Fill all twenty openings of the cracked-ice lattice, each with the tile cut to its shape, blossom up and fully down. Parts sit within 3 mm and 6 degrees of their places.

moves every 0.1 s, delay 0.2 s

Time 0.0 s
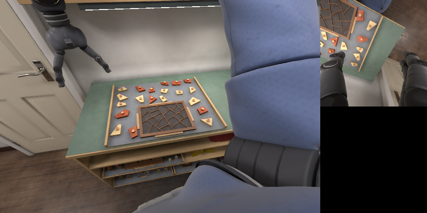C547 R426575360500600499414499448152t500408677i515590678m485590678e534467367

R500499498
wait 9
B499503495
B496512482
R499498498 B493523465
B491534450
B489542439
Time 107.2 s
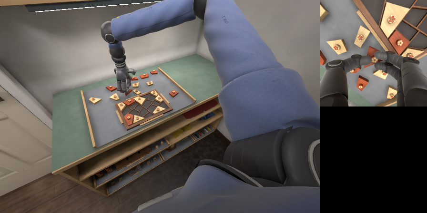C547 R450639413500600500469500405006t500484659i515511660m485513660e552520396

R538499493500546500500e534497497
R537498492500546500500e537505498
R536499493499544500500e536504497
R535500495499542500500e531496494
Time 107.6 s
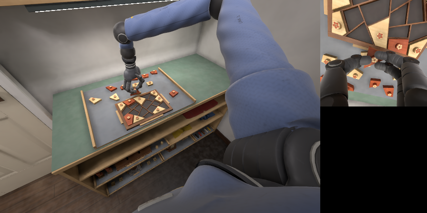C547 R465639411500600501418500443006t500484659i515511660m485513660e567520395

R528502496500535500500e525497495
R520505495500525500500e517506498
R511507496500515500500e511509500
R506506498500508500500
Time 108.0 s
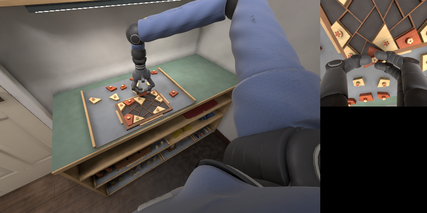C547 R477640410500600500401500490006t500484659i515511660m485513660e578519393

R502502499
R501499499500501499500
hold
R499498499500500500500
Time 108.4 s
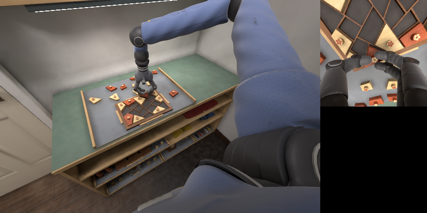C547 R479642409500600500400500497006t500484659i515511660m485513660e580520393

hold
hold
hold
R499503498500501500500
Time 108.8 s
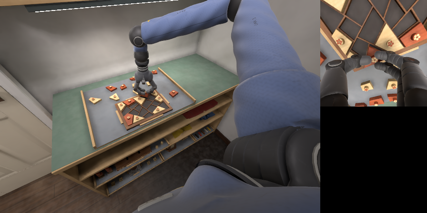C547 R478642410500600500400500497006t500484659i515511660m485513660e580521393

R499507498
R499509499501501500500
R500508499
R500506498
R500505499i500499500m500497499
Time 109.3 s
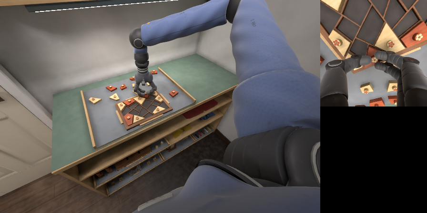C547 R478645410500600501400500498006t500483659i515511660m485513660e579523394

hold
hold
hold
Rt500502500m500498499
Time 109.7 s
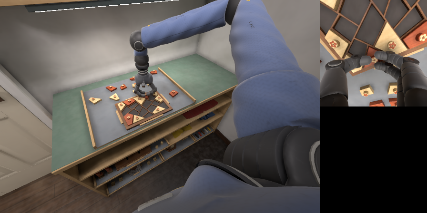C547 R478647410500600501400500498007t500483659i515511660m485513660e579523394

R500499499t500501500i500499500m500499500
Rt500499500i500501500m500501500
Rt500498500i500502500m500502500
Rt500496500i500504500m500504500
R500497499t500495500i500505500m500505500
R500492499t500489500i500514500m500512500
R499486499t500491500i500513500m500509500
R495485504500501500500t500496500i500509500
R489487512i500503500e489494501
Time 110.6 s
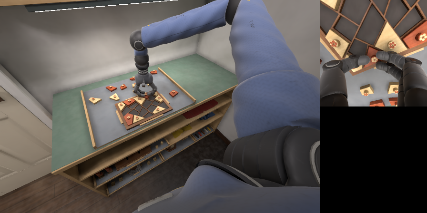C547 R478645410500600501400500498023t500475659i515520660m485521660e579522394

R480491527499502500500e477494503
R471494540500504500500
R465496550500505500500
R463498552501505500500e451507507
